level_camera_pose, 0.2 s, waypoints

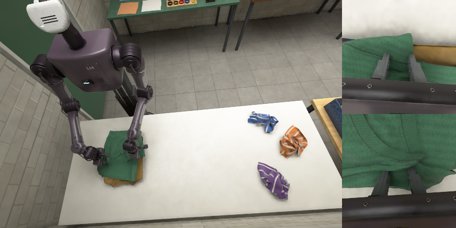R -579 1154 234, 1 100 0, 5 0 -100, 33. L -337 1155 270, 0 100 0, 5 0 -100, 33. Base. Camera 2014, -8 89 45, 100 9 0
R355788308501600500505500400033 L416789318500600500505500400033 B500500500

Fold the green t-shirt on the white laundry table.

R355786309499600500506500400033
